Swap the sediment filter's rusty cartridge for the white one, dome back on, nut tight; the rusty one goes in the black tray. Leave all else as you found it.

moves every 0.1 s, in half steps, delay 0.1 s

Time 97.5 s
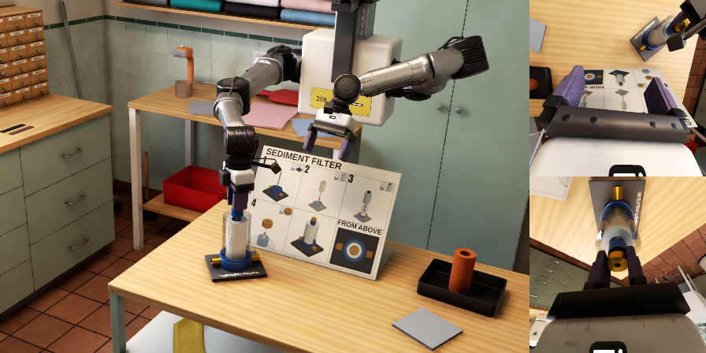C523 R489683630500600500540500408027e482632712 L544648638471587459418500557094e635585667

R500500500500526500500
R500500500500572500500
R500500500500604500500
R500500500500612500500
R500500500500614500500
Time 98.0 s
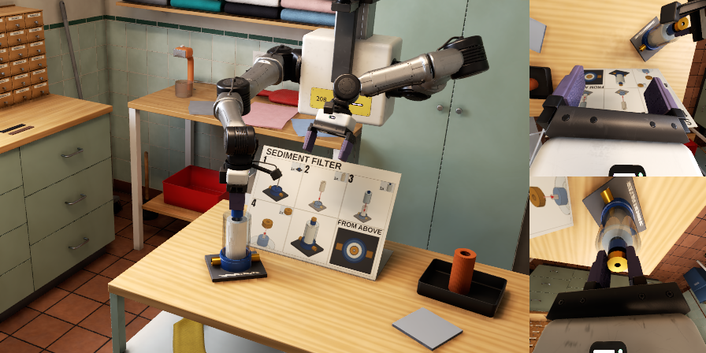C523 R489683630500600500486500401027e482632712 L544648639471587459418500557094e635585667

R500500500500616500500
R500500500500616500500
R499500498500616500500
R499500498500616500500
R499500498498616501500
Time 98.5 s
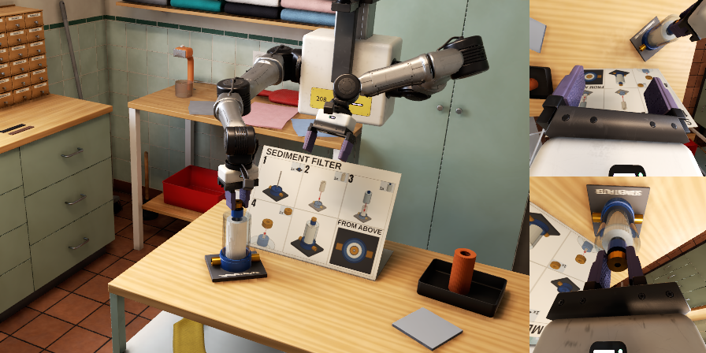C523 R489683631500600500403500475027e482632712 L544648639471587459418500557094e635585667

R499500498498614501500
R499500498500614500500
R499500498500616500500
R498500499498616501500
R498500499501616502500
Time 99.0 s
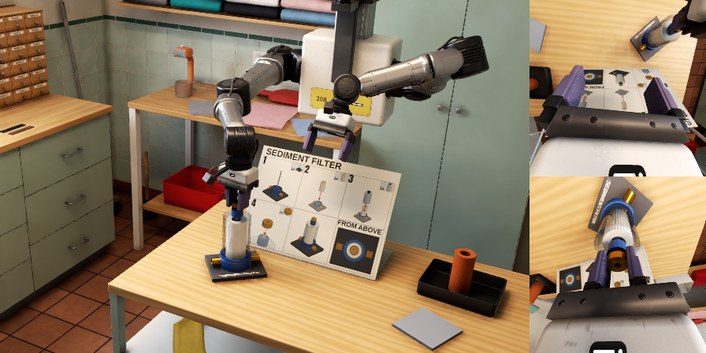C523 R489683631500600500432500573027e481633712 L544648639471587459418500557094e635585667

R498500499500616500500
R498500499498616501500e498510501
R498500499501616502500
R498500499500616500500
R498500501500614500500
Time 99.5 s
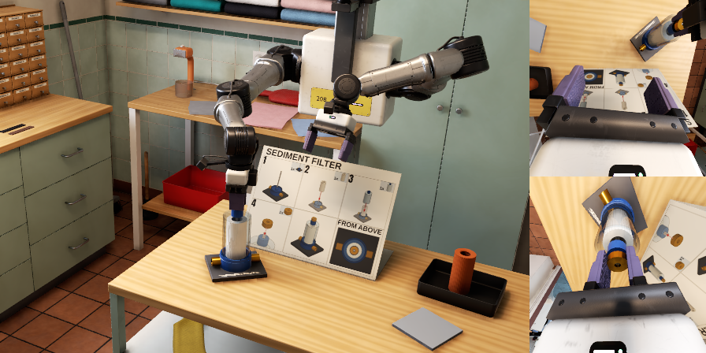C523 R489683630500600500521500598027e482634712 L544648639471587459418500557094e635585667

R498500501501614502500
R498500501501616502500
R498500501500592500500
R498500501500544500500
hold
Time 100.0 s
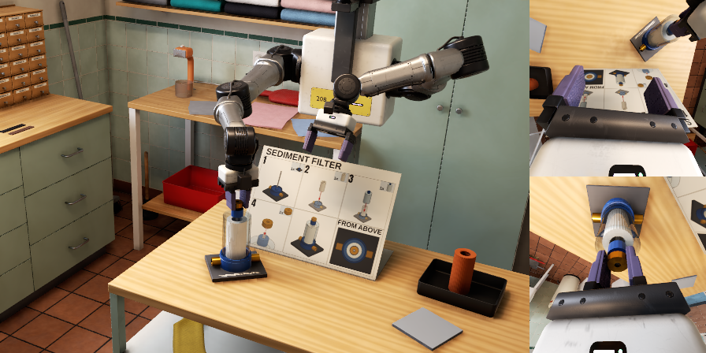C523 R489683630500600500592500540027e482635712 L544648638471587459418500557094e635585667

hold
R498500501500500500511
hold
hold
hold
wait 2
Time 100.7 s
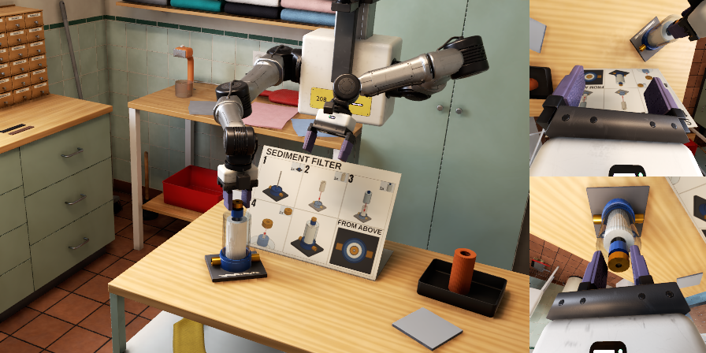C523 R488683630500600500592500540038e482635712 L544648639471587459418500557094e635585667

R502500499500492500500
R500500500500452500500
R500500500500410500500
R500500500500390500500
R500500500500388500500
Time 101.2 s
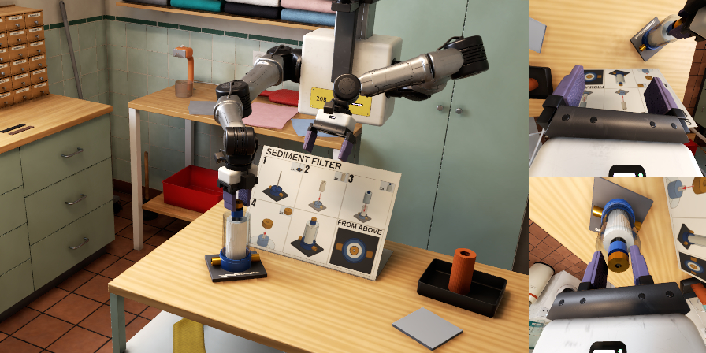C523 R489683630500600500566500575038e482634712 L544648638471587459418500557094e635585667

R500500500500386500500
R500500500500386500500
R500500500500386500500
R500500500500386500500
R500500500500386500500
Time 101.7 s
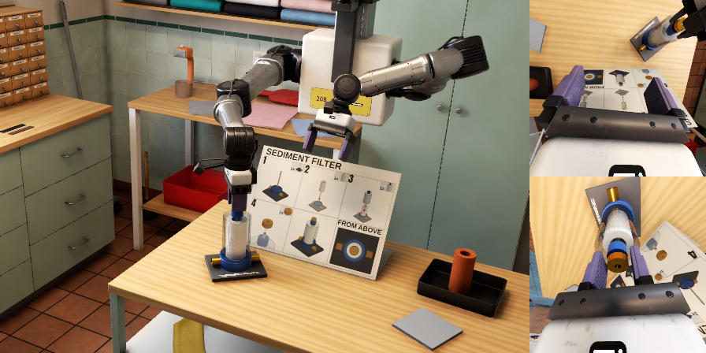C523 R489683630500600500467500594038e482634712 L544648638471587459418500557094e635585667

R500500500500386500500
R500500500500386500500
R502500499500386500500
R502500499500388500500
R500498500500386500500
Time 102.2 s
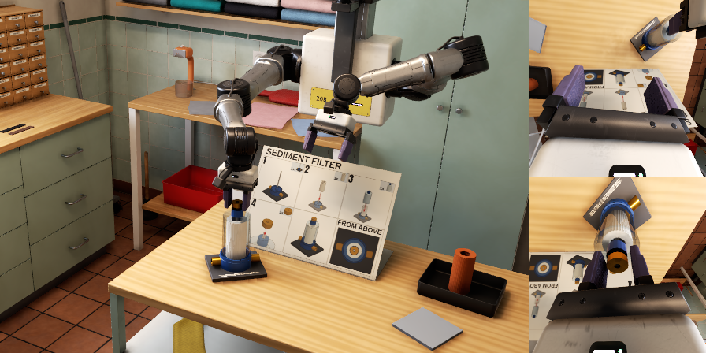C523 R489684630500600500401500517038e482633712 L544648638471587459418500557094e635585667

R498498501500386500500
R498500501500386500500
R500502500500388500500
R500500500500388500500
R500500500500386500500
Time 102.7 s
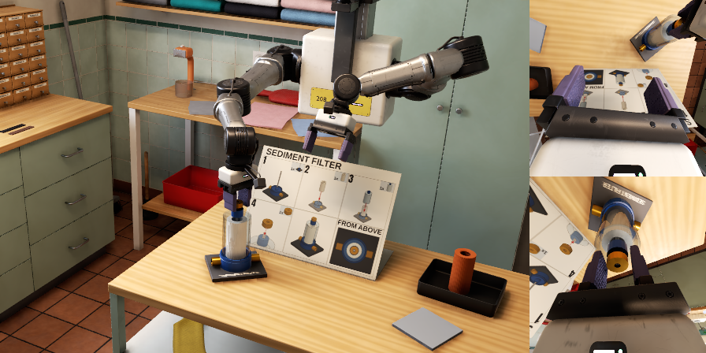C523 R489684630499600500436500423038e482632712 L544648638471587459418500557094e635585667

R500500500500386500500
R500500500502386499500
R500500500502386499500
R500500500500386500500
R500500500500386500500
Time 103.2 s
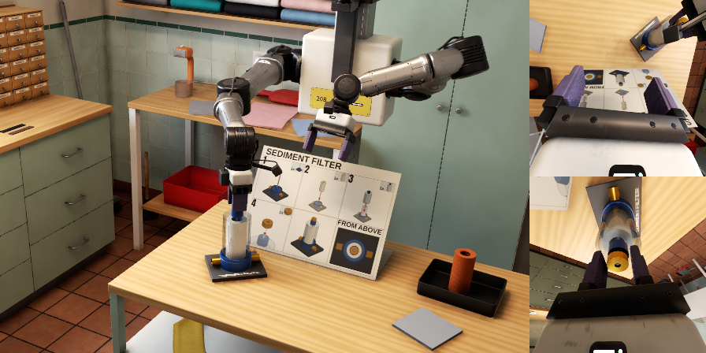C523 R489683630500600500536500407038e482632712 L544648638471587459418500557094e635585667

R500500500500388500500
R500500500500394500479
R500500500500434500500
R500500500502476499500
hold
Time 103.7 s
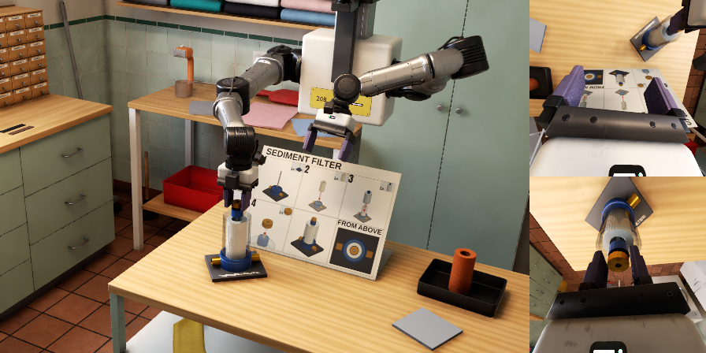C523 R489683630500600500593500464028e482632712 L544648639471587459418500557094e635585667

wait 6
R498500501
hold
hold
R498500501500546500500
R498500501500594500500
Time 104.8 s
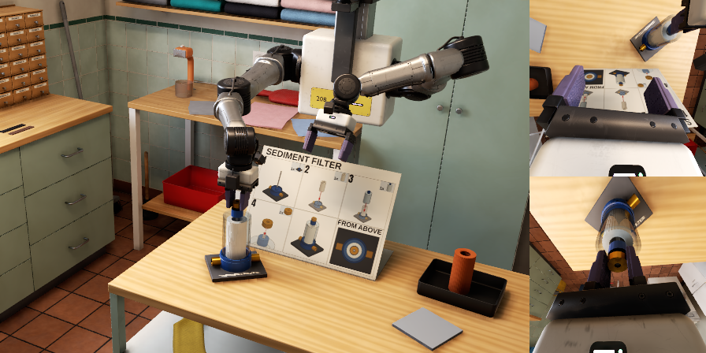C523 R489683630500600500592500460027e482632712 L544648638471587459418500557094e635585667

R498500501500614500500
R498500501500614500500
R498500501500614500500
R498500501500612500500
R498500501500614500500
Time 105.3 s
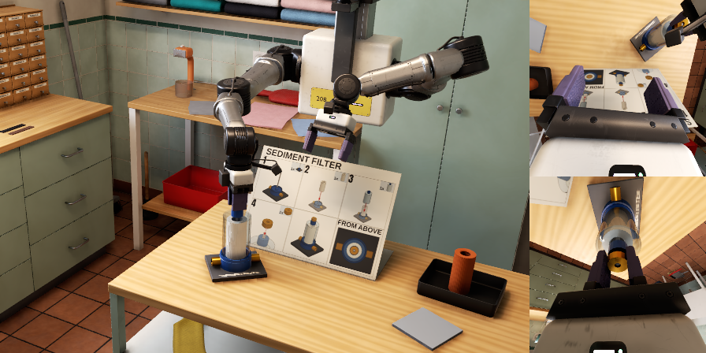C523 R489683630500600500522500403027e482632712 L544648638471587459418500557094e635585667

R498500501501614502500
R498500501501614502500
R498500501501614502500
R498500501501614502500
R498500501501614502500
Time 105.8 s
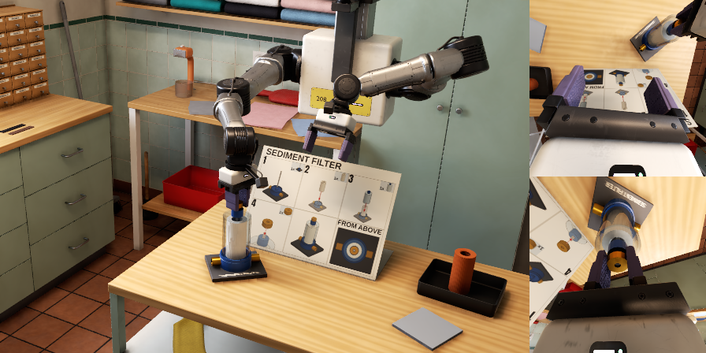C523 R489684631500600500426500433027e482632712 L544648639471587459418500557094e635585667

R498500501501614502500
R498500501501614502500
R498500501501614502500
R498500501500614500500
R498500501500614500500
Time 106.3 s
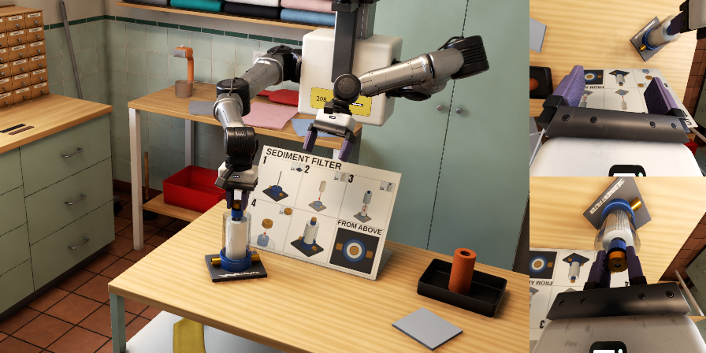C523 R489684631500600500409500541027e481633712 L544648638471587459418500557094e635585667

R498500501500614500500e501508498
R498500501500614500500
R496500501500612500500
R496500501500614500500
R496500501500614500500
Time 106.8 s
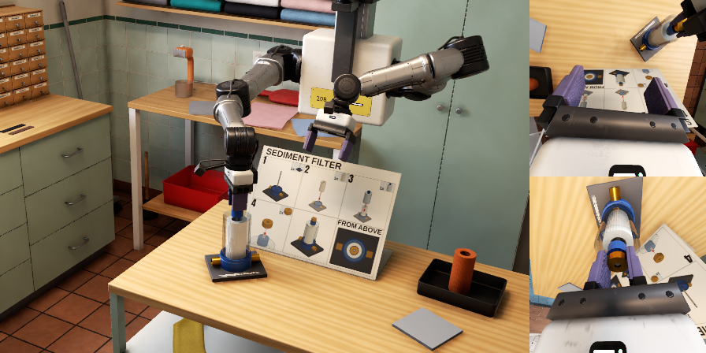C523 R489684630500600500490500600027e481634712 L544648638471587459418500557094e635585667

R496500501500614500500
R496500501500614500500
R496500501500614500500
R496500501500606500500
R496500501500568500500
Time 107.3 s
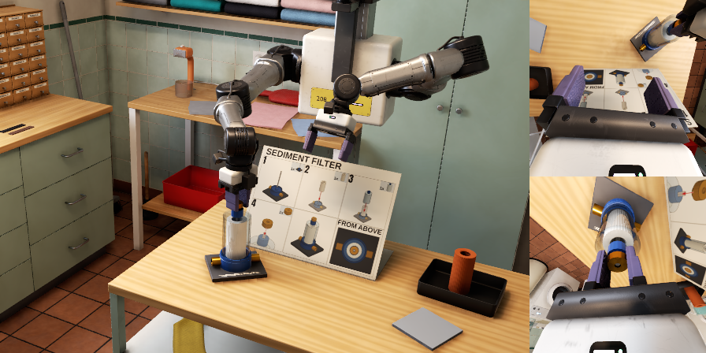C523 R489684630500600500582500558027e482634712 L544648638471587459418500557094e635585667

R496500501500526500500
hold
hold
R496500501500500500511
hold
hold
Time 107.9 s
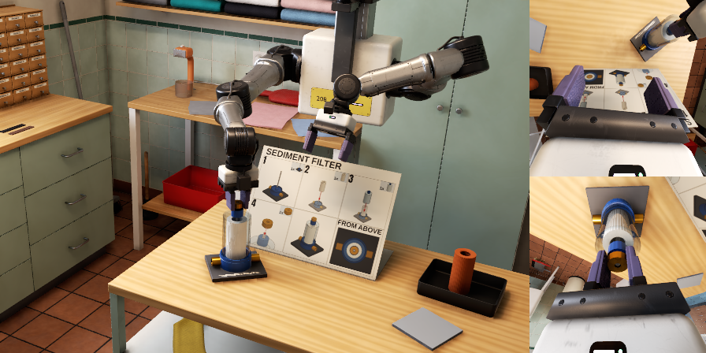C523 R489684630500600500592500539027e482634712 L544648638471587459418500557094e635585667

R496500501500498500500
hold
hold
R502500499500492500500
R502500499500452500500
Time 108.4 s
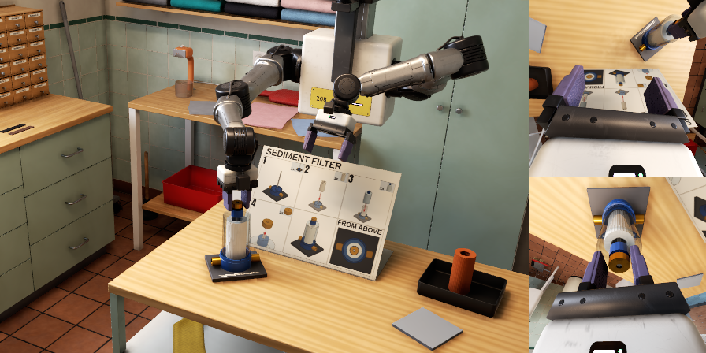C523 R488684631500600500591500540038e482634712 L544648638471587459418500557094e635585667

R502500499500410500500
R500500500500390500500
R500500500500388500500
R500500500500388500500
R500500500500386500500
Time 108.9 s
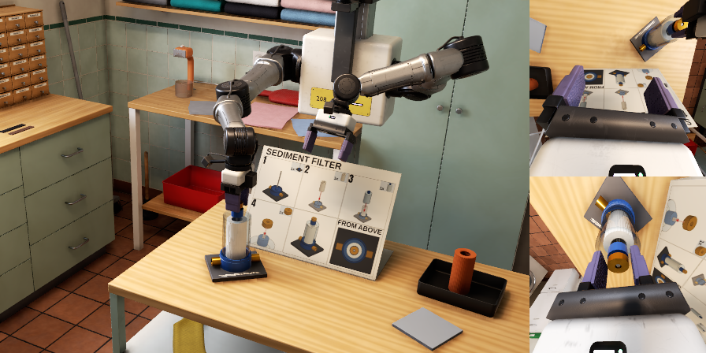C523 R489684630500600500519500598038e482634712 L544648638471587459418500557094e635585667

R500500500500386500500
R500498500500386500500
R500498500500386500500
R500500500500386500500
R500500500500386500500
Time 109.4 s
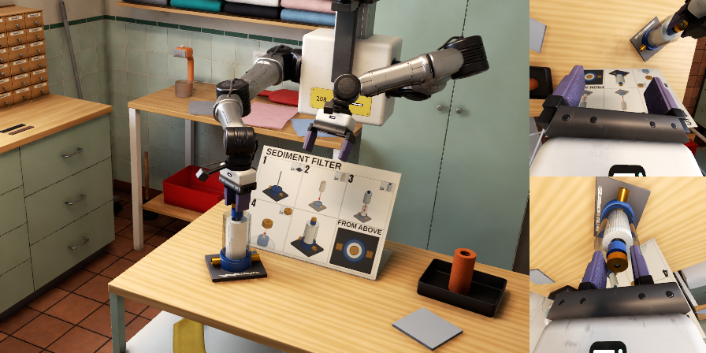C523 R489684630500600500431500572038e482633712 L544648638471587459418500557094e635585667

R500500500500386500500
R500500500500386500500
R500500500500388500500
R500498500500388500500
R500498500500386500500
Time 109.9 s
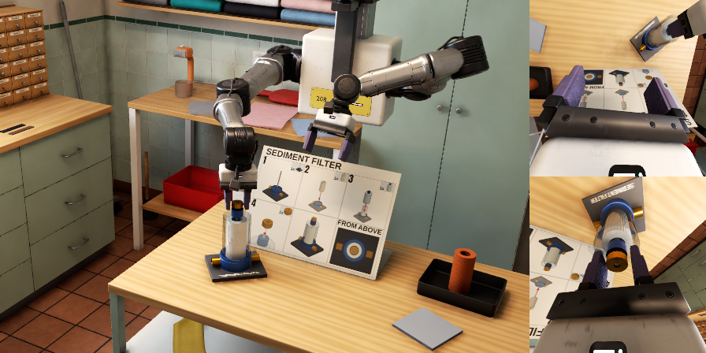C523 R489684631500600500403500476038e482633712 L544648638471587459418500557094e635585667

R500500500500386500500
R500500500500386500500
R500500500500386500500
R500500500500386500500
R498500501500386500500
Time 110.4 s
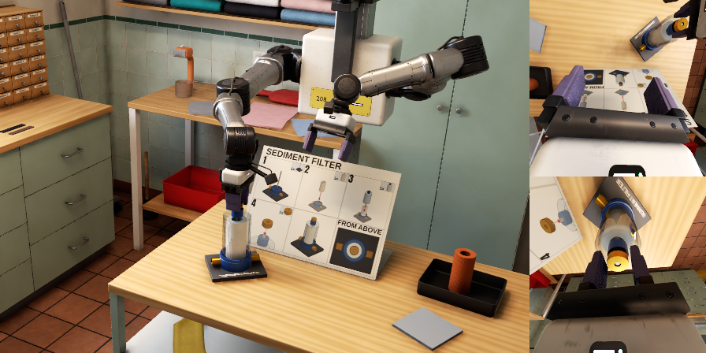C523 R489683631500600500474500403038e481632712 L544648638471587459418500557094e635585667

R498500501500386500500
R500500500500386500500
R502500499500386500500
R500500500500386500500
R500500500502394499479
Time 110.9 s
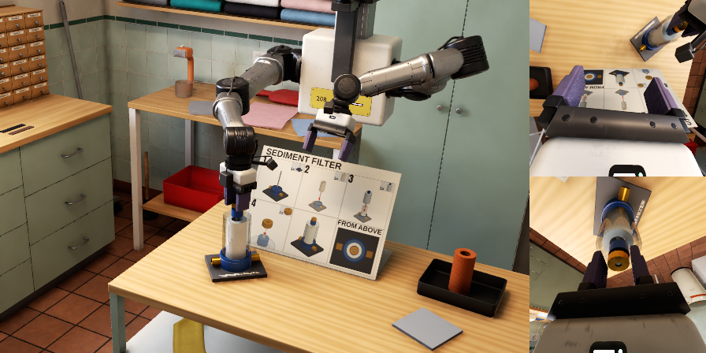C523 R489683631500600499572500430038e481632712 L544648638471587459418500557094e635585667

R500500500502434501500
R502500499500476500500
R500500500
hold
hold
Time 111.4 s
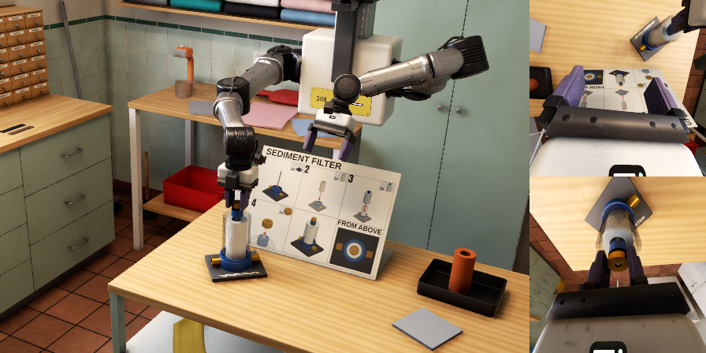C523 R489683630500600500593500464027e481632712 L544648638471587459418500557094e635585667

hold
hold
R498500501501550502500
R498500501501600502500
R498500501500618500500
R498500501500620500500
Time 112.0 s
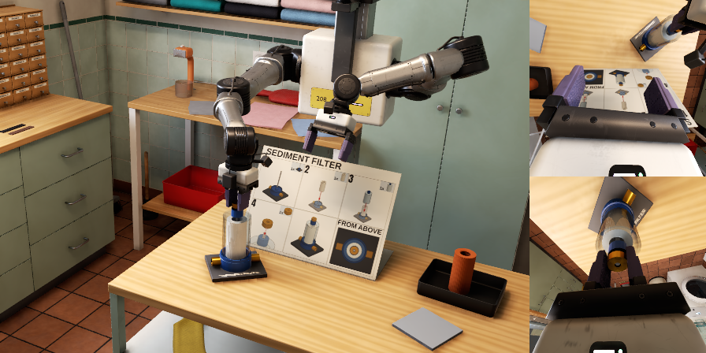C523 R489683630500600500567500426027e481632712 L544648638471587459418500557094e635585667

R498500501500620500500
R498500501500620500500
R498500501500620500500
R498500501500620500500
R498500501500620500500
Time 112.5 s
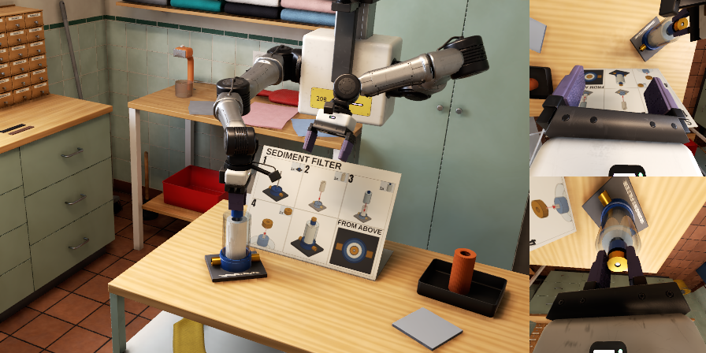C523 R489683630500600500474500404027e481632712 L544648638471587459418500557094e635585667

R498500501500620500500
R498500501500620500500
R498500501500620500500
R498500501500620500500
R498500501500620500500
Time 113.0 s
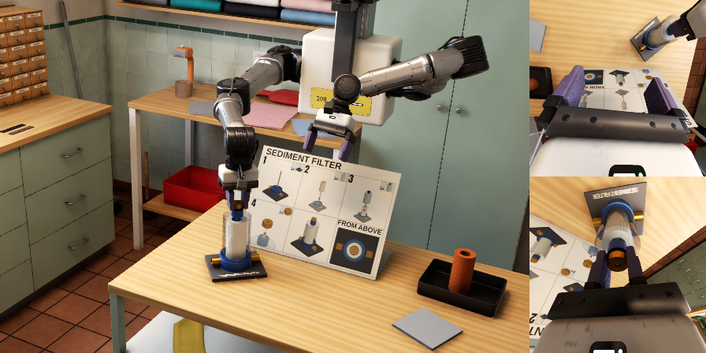C523 R489684630500600500402500481027e481632712 L544648638471587459418500557094e635585667

R498500501500620500500
R498500501500620500500e501512502
R498500501500620500500
R498500501500620500500
R498500501500620500500
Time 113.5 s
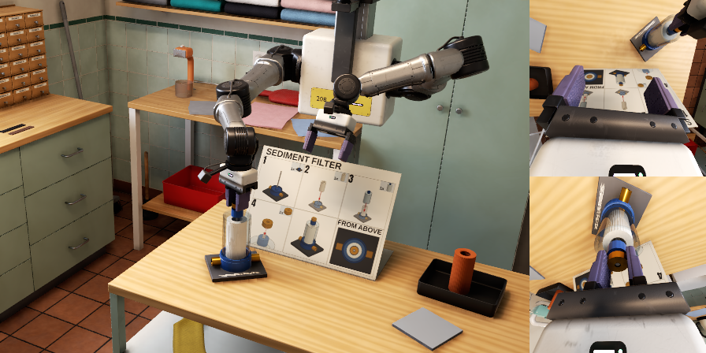C523 R489684630500600500440500580027e482634712 L544648638471587459418500557094e635585667

R498500501500618500500
R498500501500606500500
R498500501500590500500
R498500501500576500500
R498500501500562500500
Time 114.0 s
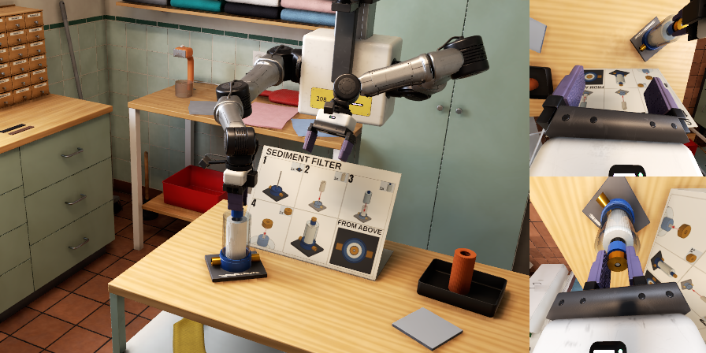C523 R489684630500600500534500594027e482634712 L544648638471587459418500557094e635585667

R498500501500538500500
hold
hold
R498500501500504500518
hold
hold
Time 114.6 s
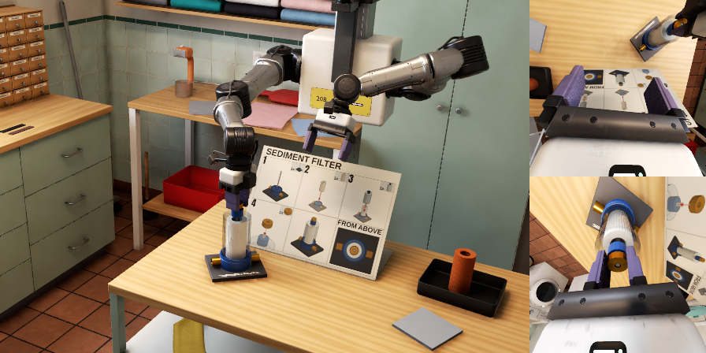C523 R489684631500600500558500581027e482635712 L544648638471587459418500557094e635585667

hold
hold
hold
hold
hold
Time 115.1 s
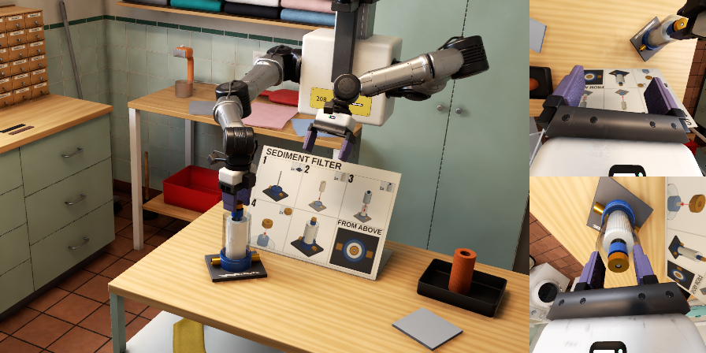C523 R488684631500600500560500580045e482635712 L544648638471587459418500557094e635585667

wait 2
R502478499
R502454499500500500540
R503438503496498501540
R503436510492494502540
R504442522485490504540
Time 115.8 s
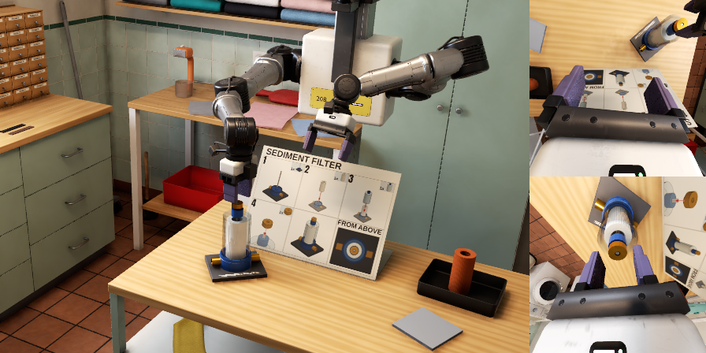C523 R489675631500600499559501581046e479631713 L544648638471587459418500557094e635585667

R507448533477486506539
R507452542471482508500
R510454545469480508500
R510456545470480510500
R510456543472480510500
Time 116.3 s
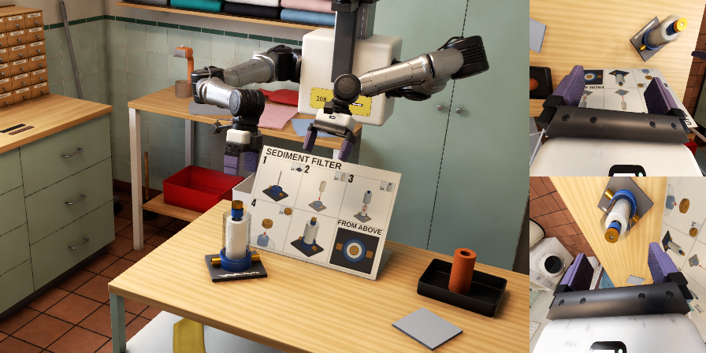C523 R491661640495597477547523585091e460627725 L544648639471587459418500557094e635585667

R507464533477484508500
R504474524485490506500
R503488512493494504500
R501496504
R500500500500500500500
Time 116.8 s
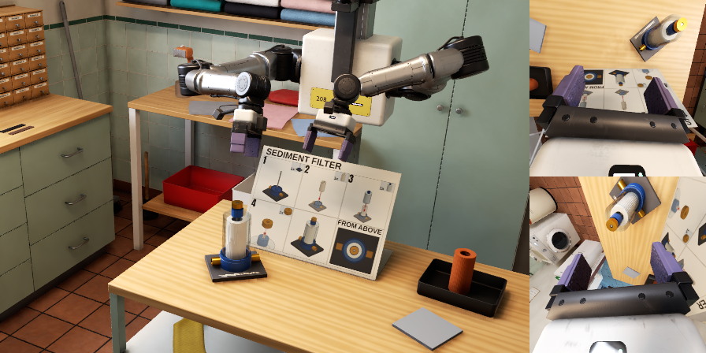C523 R492653648492591458534542584094e450625734 L544648639471587459418500557094e635585667

hold
hold
hold
hold
hold
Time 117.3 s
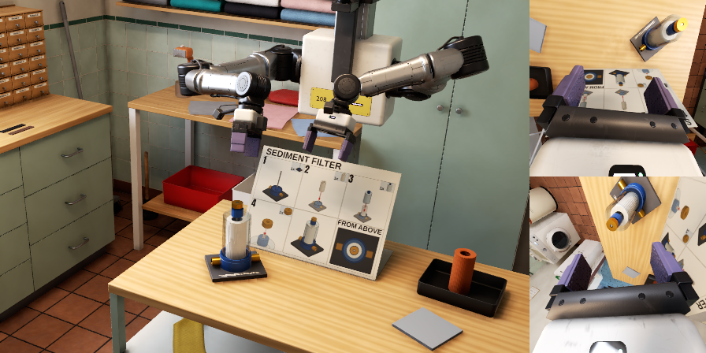C523 R492653648492591458534542584094e450624734 L544648638471587459418500557094e635585667

hold
hold
hold
hold
hold
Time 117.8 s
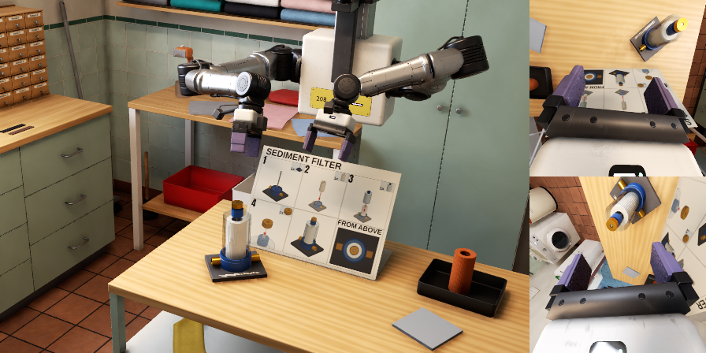C523 R492653648492591459534542584094e450624734 L544648638471587459418500557094e635585667

done
